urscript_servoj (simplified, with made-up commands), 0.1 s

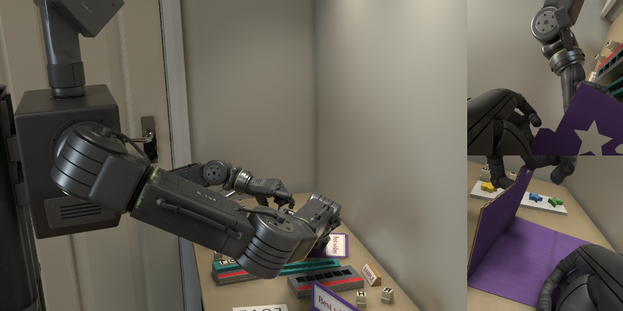R joints 58 16 -77 68 83 -46 -3, 537 51 798, -28 20 -94, 65 76 -3, 0, tips 14 36 89, 16 43 90, 5 38 51, -8 37 46, -19 36 42. L joints 8 33 -19 113 50 -37 -33, 529 128 885, 56 -22 -80, -48 70 -53, 30, tips 14 -10 91, 13 -68 91, 5 -37 63, -9 -34 56, -17 -33 50. Torso joints 713. Base. Camera 59 -1019 1408, 27 92 -28, 95 -30 -4
right: servoj([1.0173, 0.2863, -1.3484, 1.1825, 1.4511, -0.8074, -0.0518])
right: rq_move(255)
right: set_thumb([0.014, 0.036, 0.089])
right: set_index([0.016, 0.043, 0.090])
right: set_middle([0.005, 0.038, 0.051])
right: set_ring([-0.008, 0.037, 0.046])
right: set_little([-0.019, 0.036, 0.042])
left: servoj([0.1408, 0.5684, -0.3362, 1.9778, 0.8800, -0.6393, -0.5769])
left: rq_move(160)
left: set_thumb([0.014, -0.010, 0.091])
left: set_index([0.013, -0.068, 0.091])
left: set_middle([0.005, -0.037, 0.063])
left: set_ring([-0.009, -0.034, 0.056])
left: set_little([-0.017, -0.033, 0.050])
set_torso([0.713])
set_base([0.000, 0.000, 0.0000])

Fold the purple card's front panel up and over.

right: servoj([1.0077, 0.2790, -1.3505, 1.1658, 1.4542, -0.8026, -0.0644])
right: set_thumb([0.015, 0.039, 0.087])
right: set_index([0.017, 0.039, 0.089])
right: set_middle([0.005, 0.039, 0.049])
right: set_ring([-0.008, 0.038, 0.044])
right: set_little([-0.019, 0.037, 0.041])
left: servoj([0.2461, 0.6198, -0.4543, 1.8034, 1.1202, -0.4814, -0.8422])
left: set_thumb([0.013, -0.009, 0.091])
left: set_index([0.012, -0.067, 0.091])
left: set_middle([0.005, -0.037, 0.062])
set_base([0.000, 0.000, -0.0003])
